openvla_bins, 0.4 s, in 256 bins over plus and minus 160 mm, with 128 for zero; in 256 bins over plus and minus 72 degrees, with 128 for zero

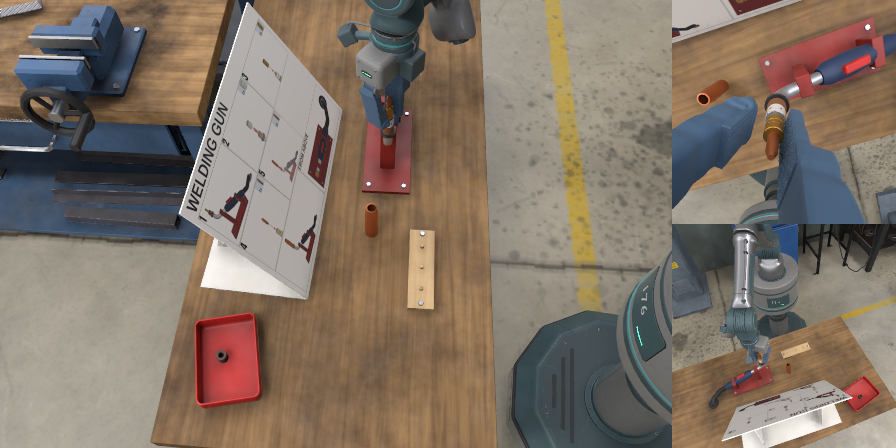R 89 -186 928, 6 49 87, 66 -67 34, 23. Base. Camera 928, -6 -49 -87

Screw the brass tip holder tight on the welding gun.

128 128 128 128 128 128 32 128 128 128
